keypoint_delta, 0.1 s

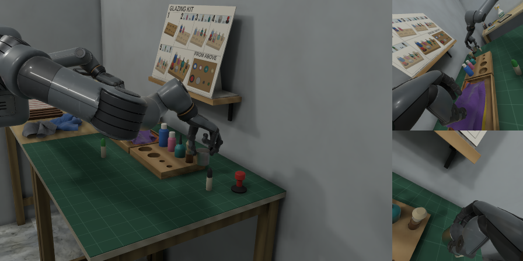R 41 426 1078, 0 100 0, 95 0 32, 38, tips 17 18 123, 26 73 125, 6 73 124, -14 43 56. L -312 384 1461, 24 97 -9, -91 25 34, 28, tips 17 -24 123, 26 -69 125, 6 -69 124, -13 -40 66. Base. Camera 531, 1 32 95, 100 -5 0

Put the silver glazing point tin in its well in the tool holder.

R467493502513500508487500493t501510499i500494499m500494499r500499500 L500499500504500498496502501t500500500i500500500m500500500r500500500
